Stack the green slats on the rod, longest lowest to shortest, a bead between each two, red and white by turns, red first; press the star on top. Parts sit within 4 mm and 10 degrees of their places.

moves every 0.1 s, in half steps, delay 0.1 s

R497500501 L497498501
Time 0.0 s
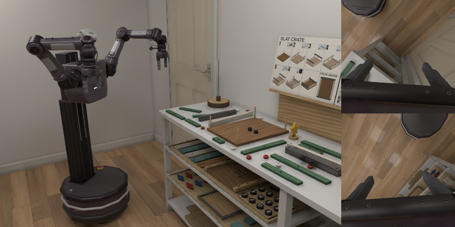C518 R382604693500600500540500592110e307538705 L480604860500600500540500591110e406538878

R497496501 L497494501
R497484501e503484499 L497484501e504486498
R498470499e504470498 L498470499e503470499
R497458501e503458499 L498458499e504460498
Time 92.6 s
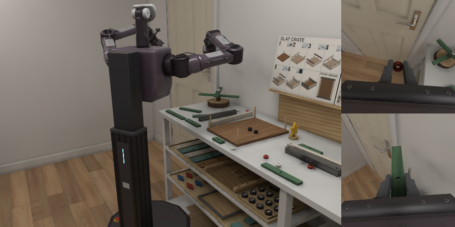C518 R570576801520549585597500477029e579557670 L486573858557571542560500420021e395536774

R508500507
R503500499
hold
hold
R508500502
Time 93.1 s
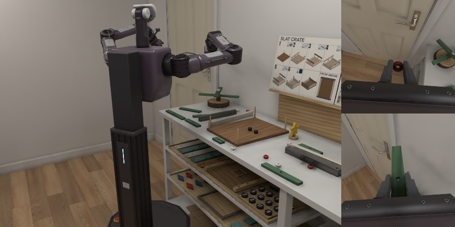C518 R572576803520548585597500477029e578557672 L486573858557570542560500420021e395536774

R517502510
R529504521
R536506525
R532506520
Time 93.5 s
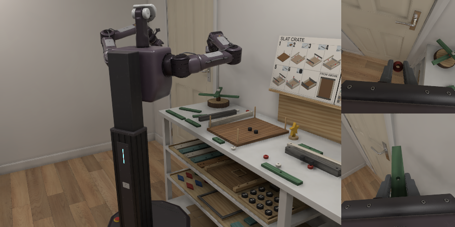C518 R576577806520549585597500477029e577558674 L486573858557571542560500420021e395536774

R523504513
R510504503
R501508498
R499512497
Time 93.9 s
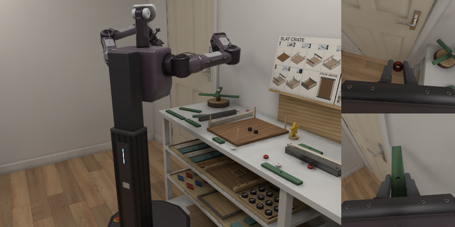C518 R581579810520549585597500477029e577558676 L486573858557571542560500420021e395536774

R499516497
R500524496
R500530496
R499534497
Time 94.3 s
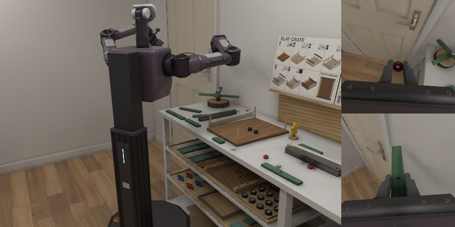C518 R581583810520549585597500477029e577560676 L486573858557571542560500420021e395536774

R500538496
R500558496
R499584497e502532501
R499596497
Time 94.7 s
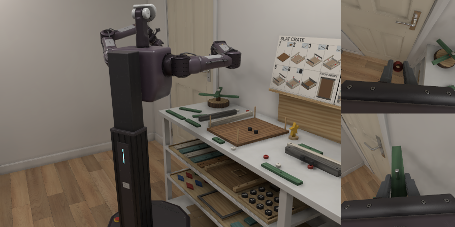C518 R581593810521549585597500477029e577565675 L486573858557571542560500420021e395536774

R500594496
R500594496
R499592497
R499586497
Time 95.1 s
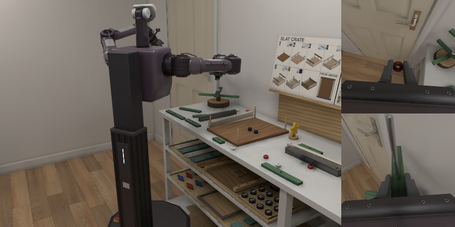C518 R581615810520549585597500477029e577573675 L486573858557571542560500420021e395536774

R500574496
R500552496
R499532497
R498516496
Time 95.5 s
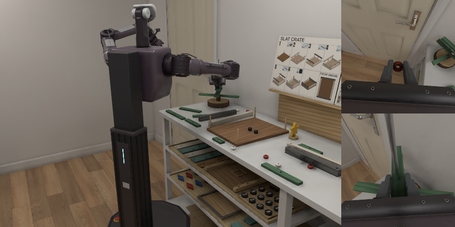C518 R581631810520548585597500477029e576580676 L486573858557571542560500420021e395536774

R499508497500500500515
R499504497
R499504497
hold
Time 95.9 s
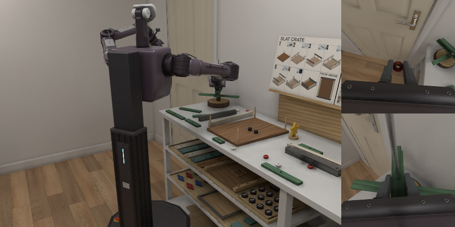C518 R581634810520548585597500477033e575581676 L486573858557571542560500420021e395536774

hold
hold
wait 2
R499490486
R495478472
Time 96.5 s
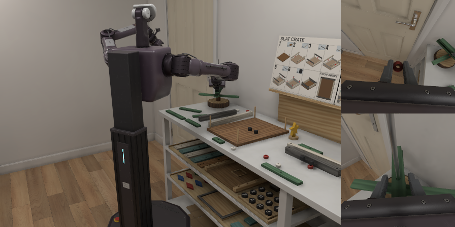C518 R581634810520549585597500477044e575582676 L486573858557571542560500420021e395536774

R490460453
R489446434
R502436423502504501500
R519434421502510501500
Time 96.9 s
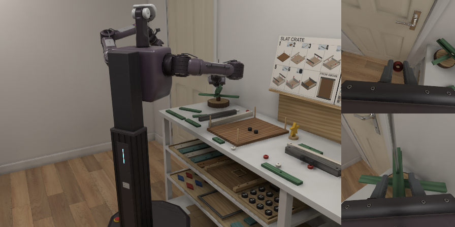C518 R579625798521548585597500476044e579578666 L486573858557571542559500420021e395536774

R539436423500512500500e516466435
R552436424501514498500
R558438427503516499500
R559438428502518501500
